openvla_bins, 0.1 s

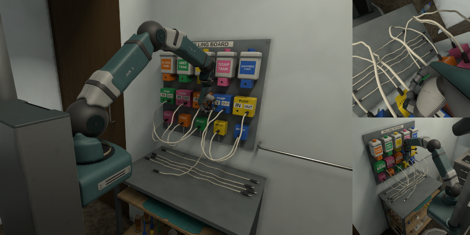R 193 -31 995, 63 77 11, -68 49 54, 0, tips 18 40 106, 20 55 108, 7 45 62. Base. Camera 591, 3 -96 -28

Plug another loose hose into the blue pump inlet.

128 128 128 128 128 128 0 128 127 129 128 129 129 128 128 128 128 128 128
